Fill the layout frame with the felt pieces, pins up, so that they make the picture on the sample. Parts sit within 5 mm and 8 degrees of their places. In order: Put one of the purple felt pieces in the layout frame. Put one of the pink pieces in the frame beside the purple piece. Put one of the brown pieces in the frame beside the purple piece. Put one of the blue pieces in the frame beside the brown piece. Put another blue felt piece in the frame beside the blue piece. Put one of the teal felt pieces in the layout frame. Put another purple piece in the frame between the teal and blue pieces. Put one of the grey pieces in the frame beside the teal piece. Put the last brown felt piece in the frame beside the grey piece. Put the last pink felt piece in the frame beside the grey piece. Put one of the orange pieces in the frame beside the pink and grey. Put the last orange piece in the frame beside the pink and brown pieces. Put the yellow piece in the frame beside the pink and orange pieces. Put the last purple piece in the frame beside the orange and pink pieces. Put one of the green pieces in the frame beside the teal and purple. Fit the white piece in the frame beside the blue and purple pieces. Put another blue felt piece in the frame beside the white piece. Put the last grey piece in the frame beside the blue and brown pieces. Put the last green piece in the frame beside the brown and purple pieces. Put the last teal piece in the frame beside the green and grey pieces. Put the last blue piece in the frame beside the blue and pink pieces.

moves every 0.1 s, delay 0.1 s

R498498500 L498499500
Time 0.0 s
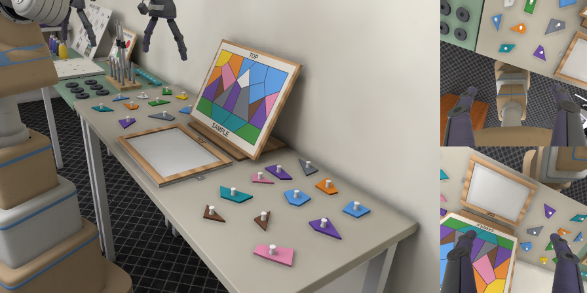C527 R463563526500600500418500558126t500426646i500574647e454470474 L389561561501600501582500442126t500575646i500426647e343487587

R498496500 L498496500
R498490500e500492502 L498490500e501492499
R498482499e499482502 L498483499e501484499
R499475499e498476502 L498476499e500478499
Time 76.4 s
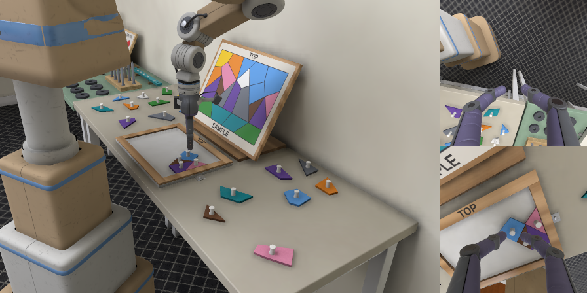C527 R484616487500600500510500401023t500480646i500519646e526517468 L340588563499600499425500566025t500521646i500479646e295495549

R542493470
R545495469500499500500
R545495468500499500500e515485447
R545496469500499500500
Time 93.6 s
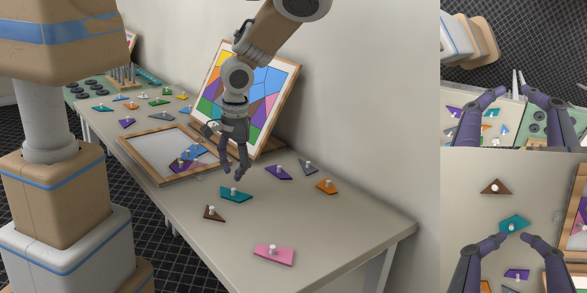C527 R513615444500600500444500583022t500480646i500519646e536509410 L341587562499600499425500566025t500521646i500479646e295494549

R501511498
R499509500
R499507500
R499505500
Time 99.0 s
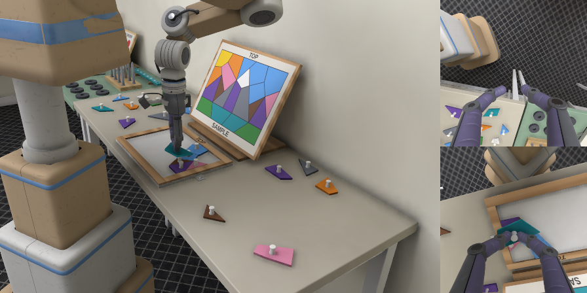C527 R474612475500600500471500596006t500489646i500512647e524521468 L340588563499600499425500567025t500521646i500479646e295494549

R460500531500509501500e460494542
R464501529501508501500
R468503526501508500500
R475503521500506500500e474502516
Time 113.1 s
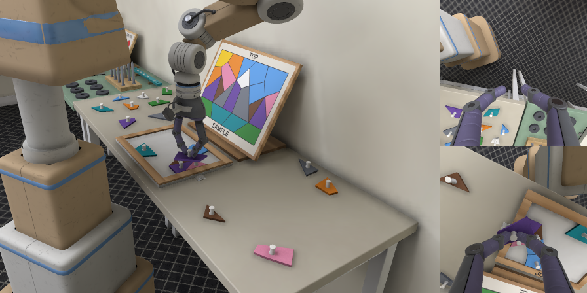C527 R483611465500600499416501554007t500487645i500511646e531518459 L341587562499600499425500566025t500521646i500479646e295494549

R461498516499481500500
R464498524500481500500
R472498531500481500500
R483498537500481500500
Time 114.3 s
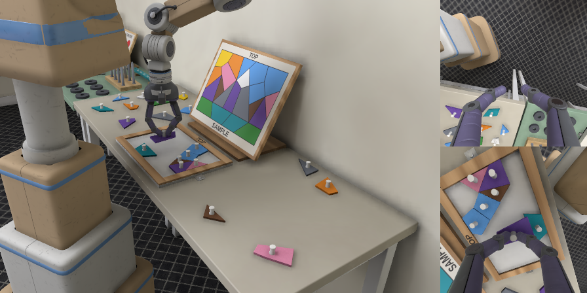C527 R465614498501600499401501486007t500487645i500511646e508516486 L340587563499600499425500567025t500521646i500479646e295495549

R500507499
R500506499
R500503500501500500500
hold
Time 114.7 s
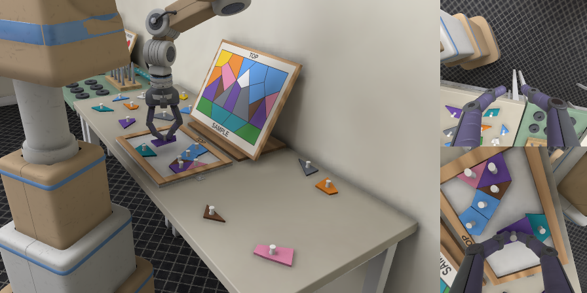C527 R465617499501600499401501485007t500487645i500511646e508519486 L340587563499600499425500566025t500521646i500479646e295495549

hold
R500499498
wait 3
R501499498
hold
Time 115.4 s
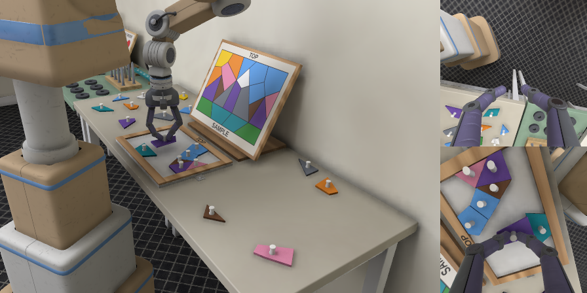C527 R464617499501600499401501485007t500487645i500511646e508519486 L340587563499600499425500566025t500521646i500479646e295495549

hold
hold
R501502499
R501505500500501500500
R501506499
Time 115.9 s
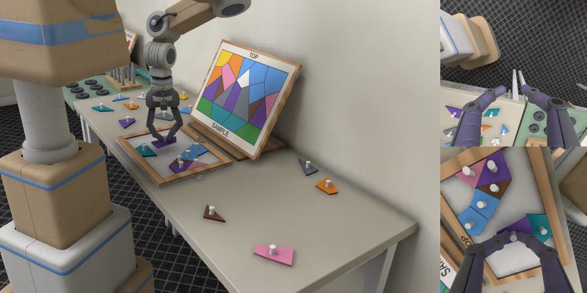C527 R465618499501600499401501485007t500487645i500511646e508519486 L340587563499600499425500566025t500521646i500479646e295495549

R501506499
R500505499
R500504500
R500503499
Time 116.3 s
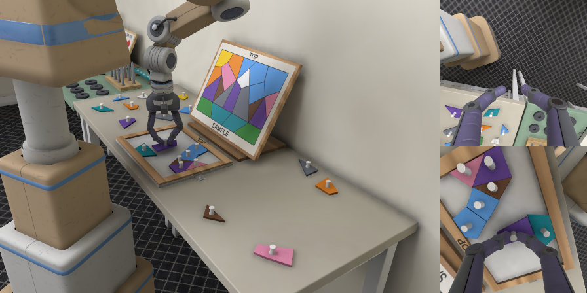C527 R465621499501600499401501486007t500487645i500511646e507521486 L340587563499600499425500566025t500521646i500479646e295495549

R501502498
hold
hold
hold
R500499499
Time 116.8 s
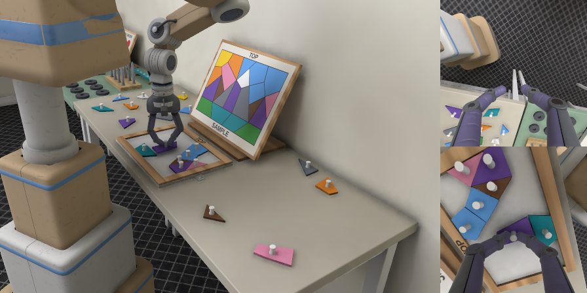C527 R465622499501600499401501486007t500487645i500511646e507522485 L340587563499600499425500566025t500521646i500479646e295495549

R500500499
R500502499
R500503499
R499502499
R498501499
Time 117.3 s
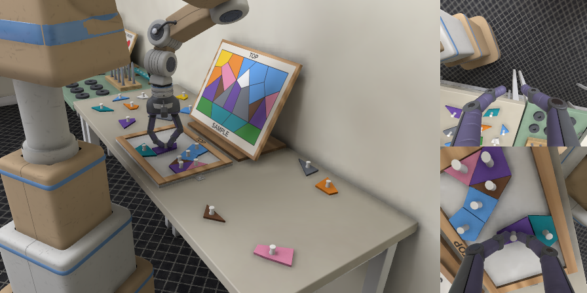C527 R465623499501600499401501486007t500487645i500511646e507523485 L340587563499600499425500566025t500521646i500479646e295495549

R499501499
R500501499
hold
hold
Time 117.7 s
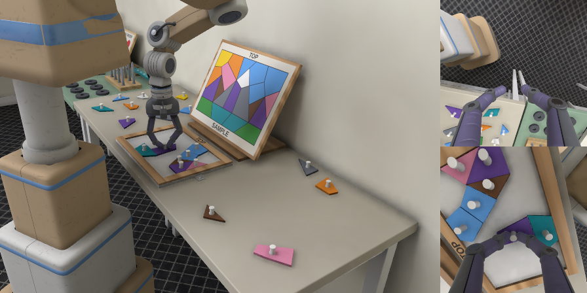C527 R464624500501600499401501486007t500487646i500511646e506524485 L340587563499600499425500566025t500521646i500479646e295495549

hold
Rt500502500i500499500
Rt500501500i500499500
Rt500498500i500502500
Rt500495500i500504500
Rt500493500i500508500
Rt500495500
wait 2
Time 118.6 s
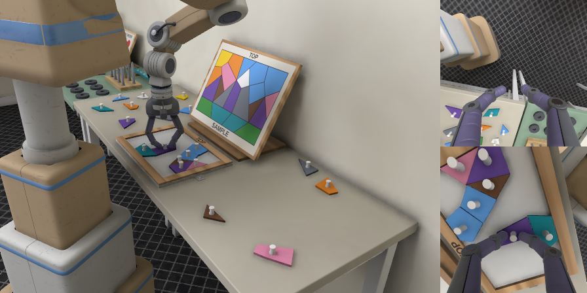C527 R464624500501600499401501486020t500481646i500518646e506524485 L340587563499600499425500566025t500521646i500479646e295495549

hold
hold
R500493498
R500487498
R501482497
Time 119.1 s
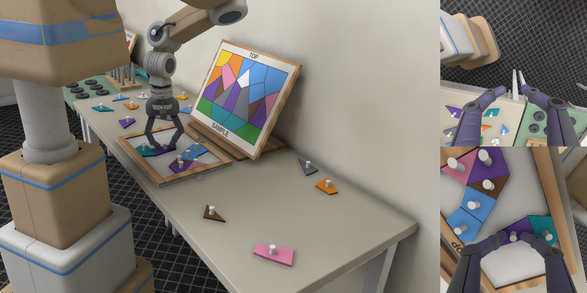C527 R464623499501600499401501486023t500480646i500519646e506523485 L340588563499600499425500566025t500521646i500479646e295495549

R503481493
R510482482501502500500
R519485471502503500500
R530489466502504500500
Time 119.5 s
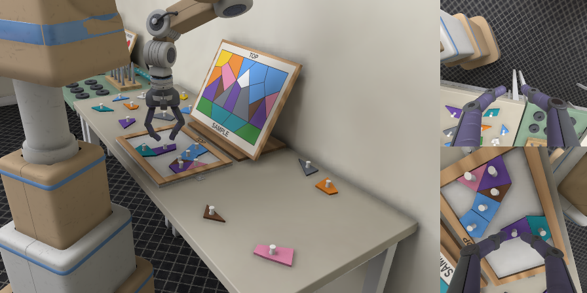C527 R466616496501600500401501487023t500480646i500519646e510519484 L340588563499600499425500566025t500521646i500479646e295495549

R538493468502504501500e537490463
R543495472503504501500
R544495478503504500500
R547495480503504500500
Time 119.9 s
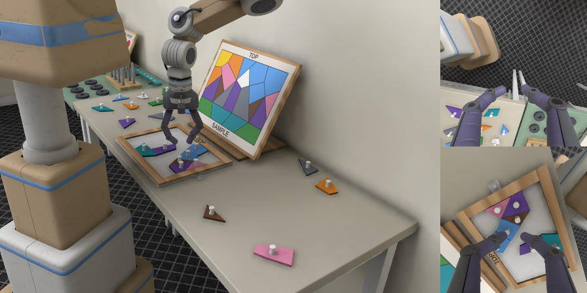C527 R481613484500600504400501493023t500480646i500520646e526515469 L341587562499600498425500566025t500521646i500479646e295495549

R550496482503505500500
R551497486503505500500e518485443
R552498490503504500500
R552499492503504500500
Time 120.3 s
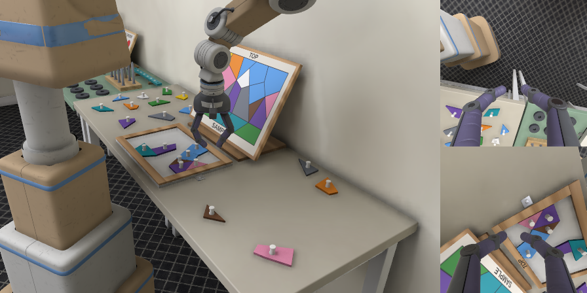C527 R502611477500600508400500500023t500480646i500520646e537510443 L341587562499600499425500566025t500521646i500479646e295495549

R551500494503504500500
R552500496503504499500
R551500497503504499500
R552500498503505499500
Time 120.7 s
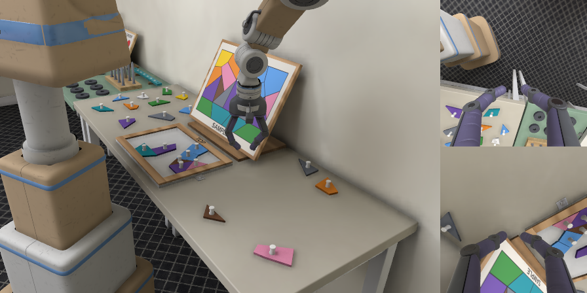C527 R524612475501599512400500505023t500480646i500520646e539506427 L341587562499600499425500566025t500521646i500479646e295495549

R551500500503505499500
R551502502503504499500e500499503
R550504503503504499500
R545504505503504499500
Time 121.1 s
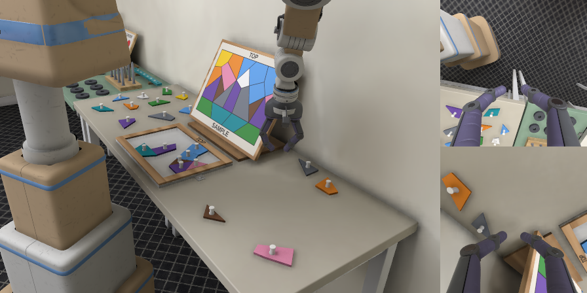C527 R547613475502599516401500512023t500480646i500520646e539506423 L341587562499600499425500566025t500521646i500479646e295495549

R539504506503504499500
R529505505502503498500
R519506503501502498500
R509508501
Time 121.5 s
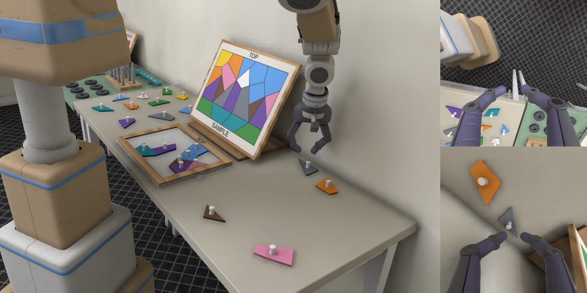C527 R564615478503598520401500517023t500480646i500520646e539508429 L341587562499600499425500566025t500521646i500479646e295494549

R501510500
R498509499
R498507499
R499504499
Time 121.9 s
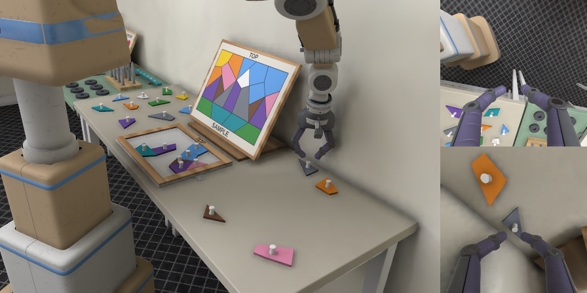C527 R566620479504598520402501518023t500480646i500520646e538511432 L341587562499600499425500566025t500521646i500479646e295494549

R499502499
R499500500
hold
hold
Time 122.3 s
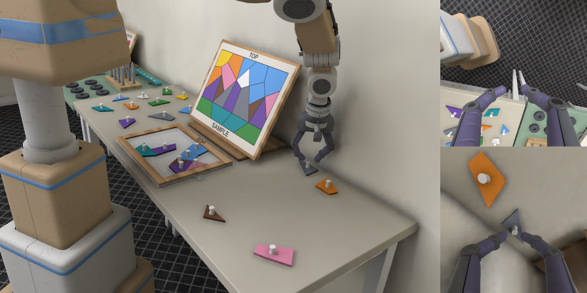C527 R566621479505598520402501518023t500480646i500520646e538512433 L341587562499600499425500566025t500521646i500479646e295494549

hold
hold
hold
R498498500
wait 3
R499501500
R499504500
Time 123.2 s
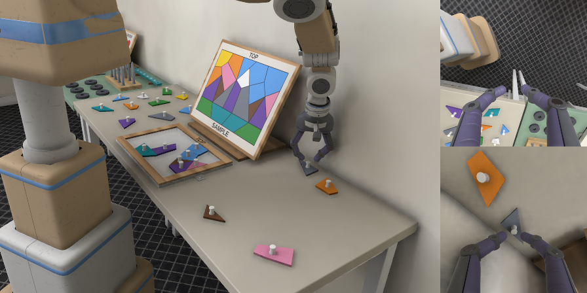C527 R566621479505598520402501518023t500480646i500520646e538512433 L341587562499600499425500566025t500521646i500479646e295494549

R499506500
R498506499
R499504499
R499503499
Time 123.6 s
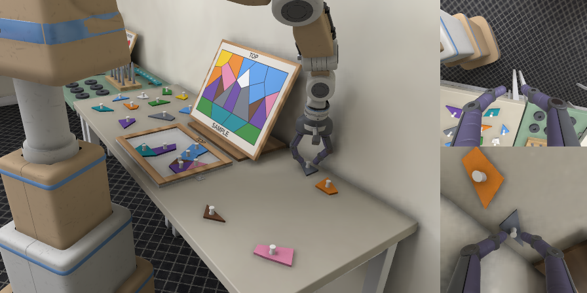C527 R566624479504598520402501518023t500480646i500520646e537514434 L341587562499600499425500566025t500521646i500479646e295494549

R499502499
R499501499
hold
hold
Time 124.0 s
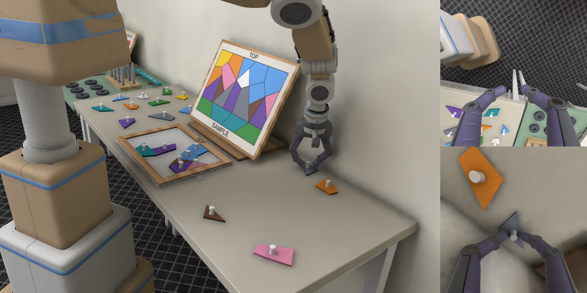C527 R566626479505598520402501518023t500480646i500520646e537515435 L341587562499600499425500566025t500521646i500479646e295494549

hold
Rt500504500i500495500
hold
Rt500504500
Rt500504500i500495500
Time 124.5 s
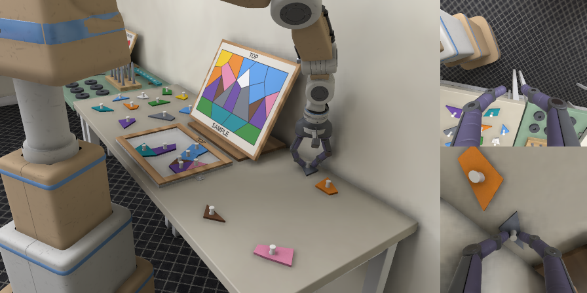C527 R566626479505598520402501518015t500484646i500516646e537516435 L341587562499600499425500566025t500521646i500479646e295494549

Rt500504500i500495500
Rt500504500i500495500
Rt500499500i500499500
Rt500502499i500495498
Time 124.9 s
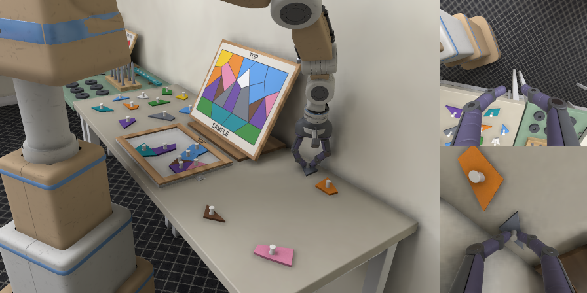C527 R566626479505598520402501518009t500487646i500512647e537516435 L341587562499600499425500566025t500521646i500479646e295494549

hold
Rt500504499i500495498
Rt500504499
hold
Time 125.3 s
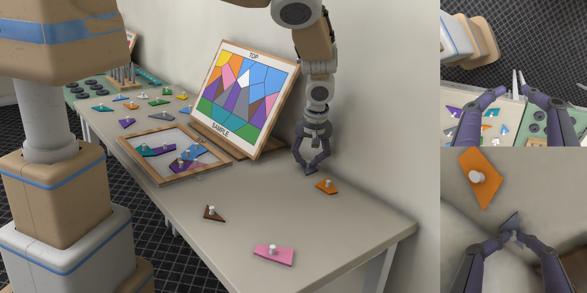C527 R566626479505598520402501518008t500487646i500511646e537516435 L341587562499600499425500566025t500521646i500479646e295494549

hold
R499493499
R498486499
R496481498501501500500
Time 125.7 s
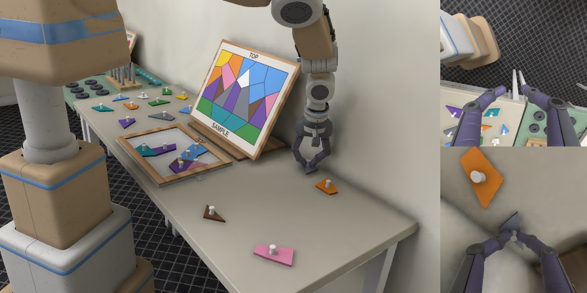C527 R566623479505598520402501518007t500488646i500511646e538514434 L341587562499600499425500566025t500521646i500479646e295494549

R492481496501503500500
R479487488500508501500e503487482
R464494480499514501500
R454496477500518500500
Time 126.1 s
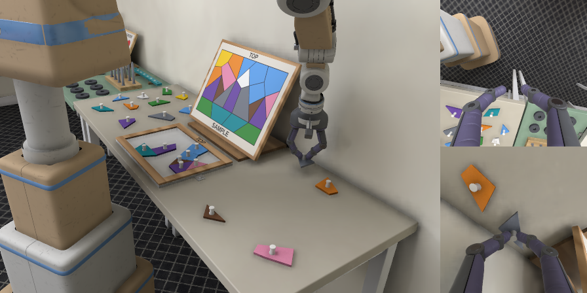C527 R560618476506598520403501526007t500488646i500511646e539509428 L341587562499600499425500566025t500521646i500479646e295495549

R450495477500519500500
R449495479500518501500
R449496482500518501500
R448496486500519500500
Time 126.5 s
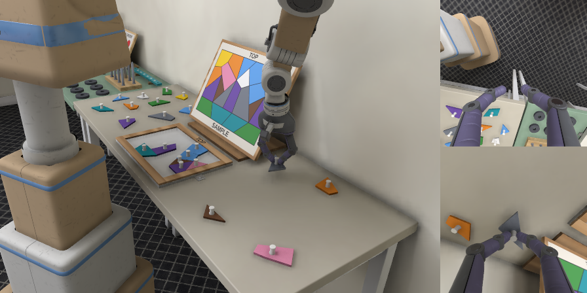C527 R539617466512598517414501551007t500488646i500511646e538508416 L341587562499600499425500566025t500521646i500479646e295495549

R447497489500519500500
R447498495500519501500
R446499500500519501500e502516545
R447499505499519501500
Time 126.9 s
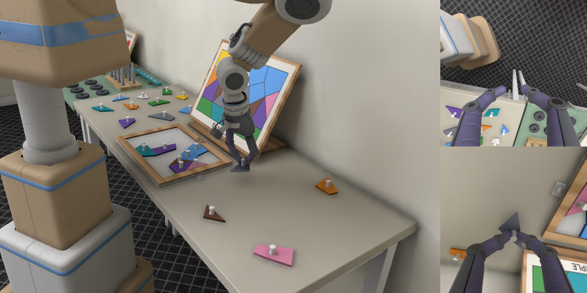C527 R517616463516598514432501573007t500488646i500511646e538511420 L341587562499600499425500566025t500521646i500479646e295495549

R448498509499519500500
R449498516500519500500
R451497522500519500500e455519600
R453497526499520500500e442504598
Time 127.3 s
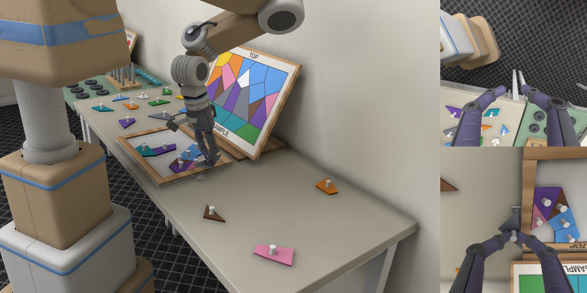C527 R495616467518598510454500589007t500488646i500511646e532521451 L341587563499600499425500566025t500521646i500479646e295495549

R456497529499520499500e437490585
R460498531499520499500e441486562
R462499533499520499500
R464500537499520500500e470513514
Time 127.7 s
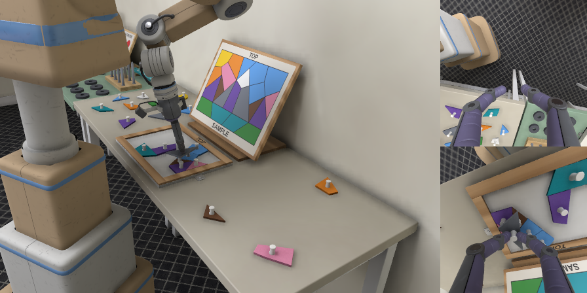C527 R477615480520598504480501598006t500488646i500511646e508520486 L340588563499600499425500566025t500521646i500479646e295495549

R473500531499516501500e483519502
R488500515
R498500503501502500500
hold
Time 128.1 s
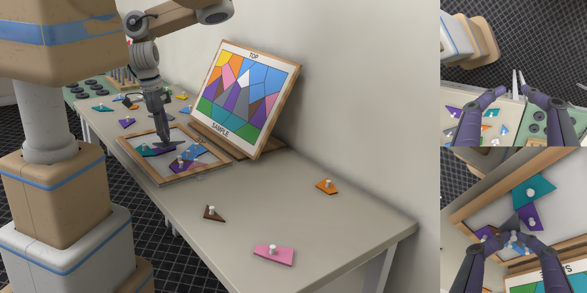C527 R468615490520598498498502600006t500488646i500511646e499524490 L341588563499600499425500566025t500521646i500479646e295495549

hold
hold
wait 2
R502499498
hold
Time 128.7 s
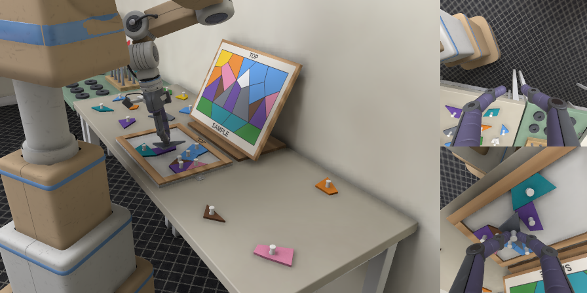C527 R468616490520598499498501600006t500488646i500511646e499524490 L340587563499600499425500566025t500521646i500479646e295495549

hold
hold
R488504517500508500500e486498508
R477508534500515500500e471497515
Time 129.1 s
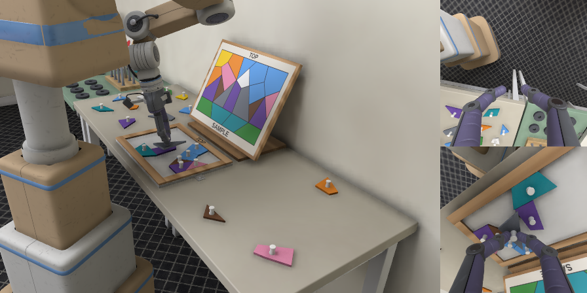C527 R468616490520598499498501600006t500488646i500511646e499524490 L340587563499600499425500566025t500521646i500479646e295495549

R476510538500515500500e466495516
R481510531500512501500
R489509518501508501500
R496507505
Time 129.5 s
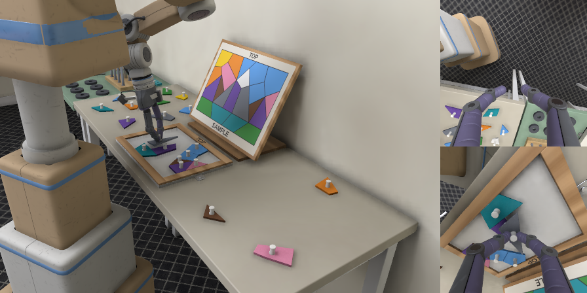C527 R459620504520598494519502598006t500488646i500511646e486523495 L340588563499600499425500566025t500521646i500479646e295495549

R501504498e497500501
R501502498
hold
hold
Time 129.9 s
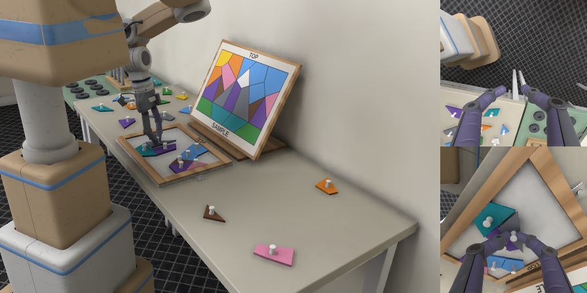C527 R458623506519598494522502598006t500488646i500511646e484524495 L341587562499600499425500567025t500521646i500479646e295495549

R501499498
hold
hold
hold
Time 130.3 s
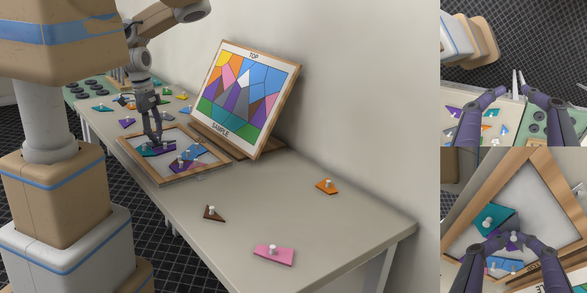C527 R458623506519598494521501598006t500488646i500511646e484524495 L340588563499600499425500566025t500521646i500479646e295495549

hold
R499499499
R498499500
R498500499
R499501498
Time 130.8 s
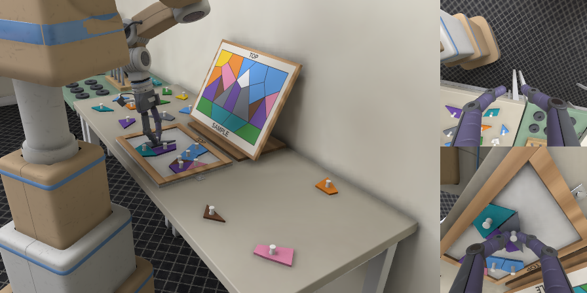C527 R458623506519598494521502598006t500488646i500511646e484524495 L340587563499600499425500566025t500521646i500479646e295495549

R501502498
R501502499
hold
hold
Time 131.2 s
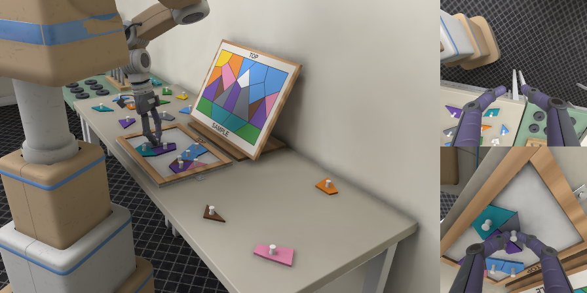C527 R458624506519598494521501598006t500488646i500511646e483525495 L340587563499600499425500566025t500521646i500479646e295495549

hold
R501499498
R501499497
R501499497500501500500
R501499496
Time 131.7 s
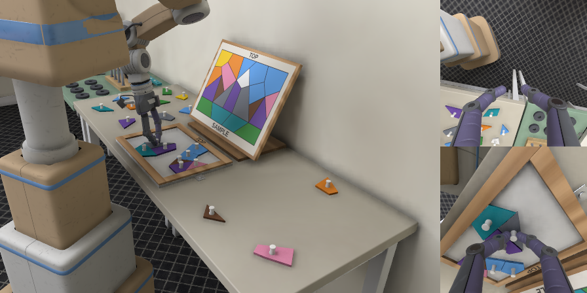C527 R458624506519598494521501598006t500488646i500511646e484525495 L340588563499600499425500566025t500521646i500479646e295495549

hold
R501499498
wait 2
Rt500502499i500498499
Rt500501500i500499500
Rt500498500i500502500
Rt500495500i500505500
Rt500492500i500508500
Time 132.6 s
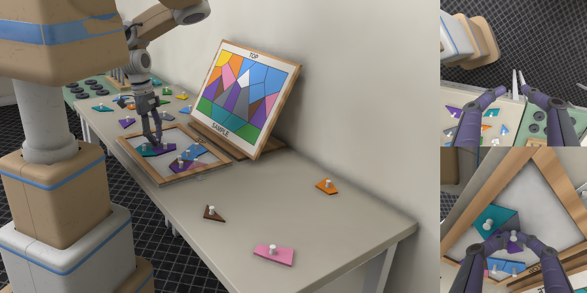C527 R458624505519598494522502597008t500487646i500511646e484525495 L340587563499600499425500566025t500521646i500479646e295495549

Rt500493500i500509500
Rt500496500i500506500
Rt500499500i500502500
hold
